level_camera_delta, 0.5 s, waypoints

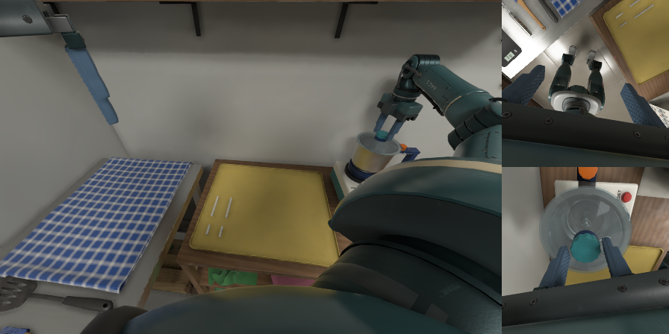R 468 341 560, 0 100 0, 20 0 -98, 47. L -211 91 161, 0 100 0, 82 0 57, 110. Base. Head -35 42. Camera 1427, 0 67 74, 100 0 0

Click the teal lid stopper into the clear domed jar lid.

R502452502514500491523 L500500500500500500500 B500500500
